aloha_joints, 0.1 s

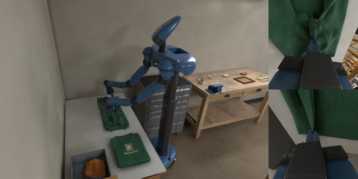R joints 35 29 58 -12 -103 -126, 427 -516 27, -35 1 -94, 94 0 -35, 4. L joints -31 37 49 9 -101 -73, 490 -72 48, -31 1 -95, -92 24 30, 3. Torso joints 748. Base. Camera 685 1443 1206, -24 -85 -48, -97 25 3
[-0.543, 0.640, 0.848, 0.157, -1.761, -1.266, 0.03, 0.620, 0.498, 1.017, -0.202, -1.806, -2.203, 0.04, 0.748, 0.000, 0.000, 0.000]

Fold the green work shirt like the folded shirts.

[-0.545, 0.695, 0.710, 0.172, -1.709, -1.311, 0.04, 0.619, 0.498, 1.017, -0.203, -1.807, -2.203, 0.04, 0.748, 0.000, 0.000, 0.000]
